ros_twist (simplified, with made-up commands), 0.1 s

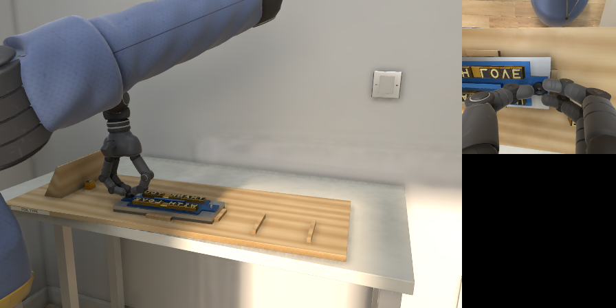R 599 -4 50, 3 -10 -99, -11 99 -10, 13, tips 0 -20 159, 15 15 159, -15 15 161. Base. Camera -232 -723 447, 87 42 -26, 44 -90 1

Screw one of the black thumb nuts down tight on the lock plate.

twist: {linear: {x: -0.005, y: 0.004, z: 0.002}, angular: {x: 0.04, y: -0.20, z: -1.73}}
gripper: {position: 0.000}
thumb: {thumb_x: 0.000, thumb_y: 0.013, thumb_z: -0.003}
index: {index_x: 0.000, index_y: 0.000, index_z: 0.000}
middle: {middle_x: 0.000, middle_y: 0.000, middle_z: 0.000}
cmd_vel: {linear: {x: 0.000, y: 0.000}, angular: {z: 0.00}}
